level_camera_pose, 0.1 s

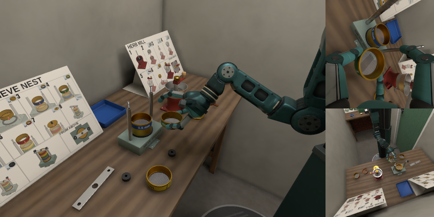R 44 435 624, -71 62 34, 8 -40 91, 96, tips 0 -54 152, 53 31 153, -46 27 153. Base. Camera 577, 2 55 83, 100 -3 0
R511609406429562534508460591096t500500500i500500500m500500500 B500500500

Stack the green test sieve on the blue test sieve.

R501603403432561541517460590081t500517498m518489498
